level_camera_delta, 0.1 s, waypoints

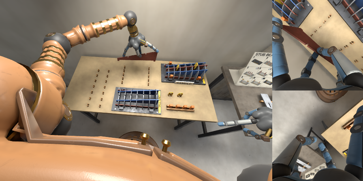R 592 621 110, 0 100 0, 6 0 100, 14, tips 0 -17 179, 144 0 159, 0 17 179, -143 0 160. L 31 646 677, 24 97 -1, -8 1 -100, 0, tips 0 10 178, 137 -1 165, -1 -7 178, -137 -1 165. Base. Head 17 62. Camera 867, 0 88 47, 100 0 0

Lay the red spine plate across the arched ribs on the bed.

R499499500500500499501t500499500i503500497m500501501r496500496 L500490382499500500500t500474480i488500508m502537468r512500508 B500500499 E496500
